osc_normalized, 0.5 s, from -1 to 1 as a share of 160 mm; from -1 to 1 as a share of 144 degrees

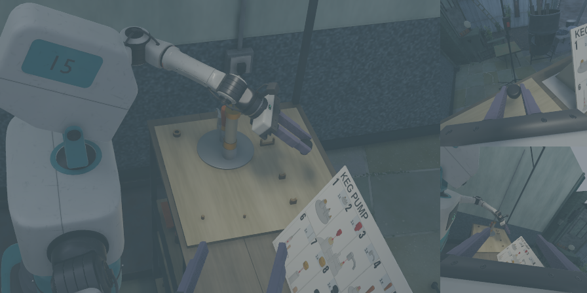R 318 -333 1323, 48 87 -13, 85 -43 31, 128. L 664 183 1020, 74 -29 -60, -37 -93 -1, 36. Base. Camera 72 -948 2212, 21 68 -70, 97 -25 6

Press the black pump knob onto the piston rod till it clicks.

[0.000, 0.000, 0.000, 0.000, 0.000, 0.000, -1.00, -0.435, 0.363, 0.455, -0.003, -0.001, -0.007, 1.00, 0.000, 0.000, 0.000]
